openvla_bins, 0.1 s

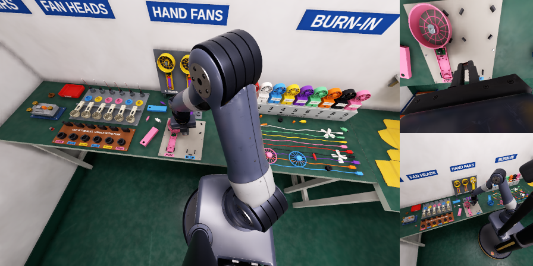R -75 -3 756, 1 49 87, 99 -9 4, 12. Base. Camera 743, 0 -49 -87

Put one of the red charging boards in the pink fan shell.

112 139 124 128 133 135 21 128 128 128
